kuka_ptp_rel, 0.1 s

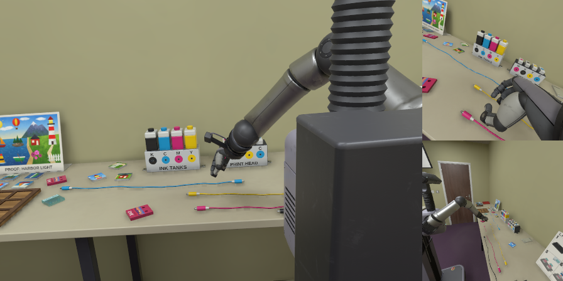R joints 128 -10 33 89 66 15 -37, 562 153 116, 4 49 -87, 100 -8 0, 8, tips 15 25 90, 15 54 91, 5 36 62, -9 34 55. Torso joints 729. Base. Camera -338 207 490, 96 -6 -29, -8 -99 -6

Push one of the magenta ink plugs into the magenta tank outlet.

PTP_REL {A1 -3.83, A2 1.43, A3 1.23, A4 -0.58, A5 -5.53, A6 2.31, A7 2.30}
